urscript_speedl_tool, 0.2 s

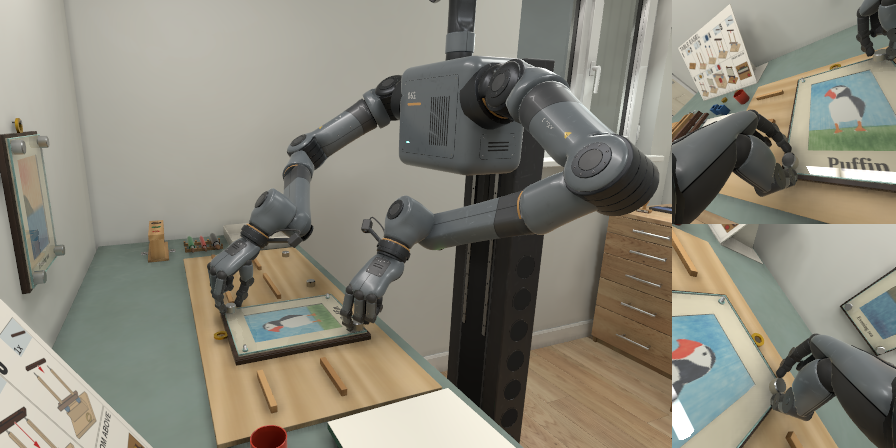R -223 380 864, -13 99 7, -73 -5 -69, 13, tips 16 26 124, 25 66 125, 6 44 66, -13 41 59. L 47 382 783, -9 99 12, 60 -4 80, 12, tips 16 -27 123, 25 -67 125, 6 -44 66, -13 -41 59. Base. Camera 425, 0 23 97, 100 0 0

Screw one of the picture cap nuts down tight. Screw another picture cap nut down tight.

speedl(in_tool([0.003, 0.004, -0.003, -0.64, -0.65, -1.71]), a=5) # right
rq_move(241) # right
set_thumb([-0.002, 0.007, 0.000]) # right
set_index([0.000, -0.005, 0.000]) # right
set_middle([0.000, 0.000, 0.000]) # right
set_ring([0.000, 0.000, 0.000]) # right
speedl(in_tool([0.000, 0.010, 0.004, 0.24, 0.83, -1.66]), a=5) # left
rq_move(241) # left
set_thumb([0.000, -0.007, 0.000]) # left
set_index([0.000, 0.005, 0.000]) # left
set_middle([0.000, 0.000, 0.000]) # left
set_ring([0.000, 0.000, 0.000]) # left
set_base([0.000, 0.000, 0.00])
